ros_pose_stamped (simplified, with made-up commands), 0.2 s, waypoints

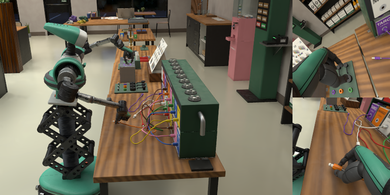R 345 -295 25, -37 27 -89, 54 84 3, 3, tips 19 32 124, 16 57 126, 6 44 63, -10 41 57, -22 41 52. L 473 327 264, 0 1 -100, -98 -18 0, 13, tips 15 -27 124, 15 -67 126, 7 -44 74, -10 -40 66, -21 -39 59. Base. Camera 309 -2095 875, 12 93 -36, 99 -13 -2
right_pose: {position: {x: 0.3451, y: -0.2946, z: 0.0251}, orientation: {x: -0.268, y: -0.934, z: -0.082, w: 0.221}}
right_gripper: {position: 0.0034}
right_thumb: {thumb_x: 0.0187, thumb_y: 0.0323, thumb_z: 0.1243}
right_index: {index_x: 0.0159, index_y: 0.0570, index_z: 0.1258}
right_middle: {middle_x: 0.0064, middle_y: 0.0444, middle_z: 0.0633}
right_ring: {ring_x: -0.0096, ring_y: 0.0415, ring_z: 0.0566}
right_little: {little_x: -0.0216, little_y: 0.0411, little_z: 0.0517}
left_pose: {position: {x: 0.4732, y: 0.3269, z: 0.2642}, orientation: {x: -0.768, y: 0.641, z: 0.001, w: 0.004}}
left_gripper: {position: 0.0133}
left_thumb: {thumb_x: 0.0152, thumb_y: -0.0268, thumb_z: 0.1243}
left_index: {index_x: 0.0151, index_y: -0.0666, index_z: 0.1256}
left_middle: {middle_x: 0.0067, middle_y: -0.0436, middle_z: 0.0738}
left_ring: {ring_x: -0.0096, ring_y: -0.0405, ring_z: 0.0658}
left_little: {little_x: -0.0211, little_y: -0.0387, little_z: 0.0594}
base: {forward: 0.0000, left: 0.0000, turn_left: 0.000}

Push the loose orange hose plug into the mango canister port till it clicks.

right_pose: {position: {x: 0.3253, y: -0.2498, z: 0.0439}, orientation: {x: -0.267, y: -0.934, z: -0.082, w: 0.222}}
right_gripper: {position: 0.0000}
right_thumb: {thumb_x: 0.0172, thumb_y: 0.0523, thumb_z: 0.1173}
right_index: {index_x: 0.0199, index_y: 0.0360, index_z: 0.1173}
right_middle: {middle_x: 0.0064, middle_y: 0.0454, middle_z: 0.0624}
right_ring: {ring_x: -0.0097, ring_y: 0.0416, ring_z: 0.0561}
right_little: {little_x: -0.0215, little_y: 0.0416, little_z: 0.0512}
left_pose: {position: {x: 0.4722, y: 0.3276, z: 0.2644}, orientation: {x: -0.769, y: 0.639, z: 0.000, w: 0.000}}
left_gripper: {position: 0.0140}
left_thumb: {thumb_x: 0.0152, thumb_y: -0.0271, thumb_z: 0.1242}
left_index: {index_x: 0.0152, index_y: -0.0668, index_z: 0.1249}
left_middle: {middle_x: 0.0066, middle_y: -0.0437, middle_z: 0.0740}
left_ring: {ring_x: -0.0097, ring_y: -0.0404, ring_z: 0.0650}
left_little: {little_x: -0.0209, little_y: -0.0389, little_z: 0.0588}
base: {forward: 0.0007, left: 0.0000, turn_left: 0.001}
